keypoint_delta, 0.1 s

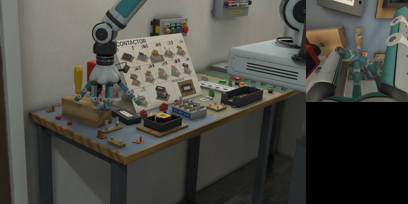R -144 457 1361, 1 100 0, -12 0 -99, 11, tips 0 -14 143, 110 -36 132, 8 11 143, -8 11 143, -108 -35 134. Base. Camera 548, 1 30 95, 100 -4 0

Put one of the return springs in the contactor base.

R500515500500501512498501488t500493503i503499497m504506503r496505503l494498494 B500500500
